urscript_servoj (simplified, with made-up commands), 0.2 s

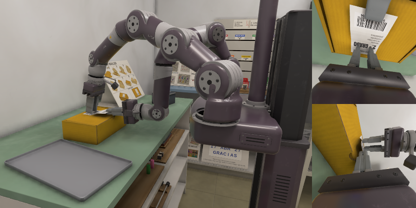R joints -41 31 57 87 43 -81 87, 505 2 893, 99 -2 -10, 10 0 99, 0. L joints -21 55 1 68 -5 45 24, 599 1 892, 21 -1 -98, 1 100 -1, 24. Torso joints 656. Base. Camera 33 815 1161, 30 -92 -24, -95 -32 2
right: servoj([-0.7221, 0.5441, 1.0020, 1.5240, 0.7482, -1.4162, 1.5193])
right: rq_move(254)
left: servoj([-0.3628, 0.9561, 0.0136, 1.1869, -0.0958, 0.7855, 0.4149])
left: rq_move(189)
set_torso([0.656])
set_base([0.000, 0.000, 0.0000])

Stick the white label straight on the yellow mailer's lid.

right: servoj([-0.7229, 0.5263, 0.9974, 1.5386, 0.7504, -1.3997, 1.5138])
right: rq_move(194)
left: servoj([-0.3602, 0.9746, 0.0196, 1.1786, -0.0918, 0.7712, 0.4088])
set_base([0.000, 0.000, -0.0002])
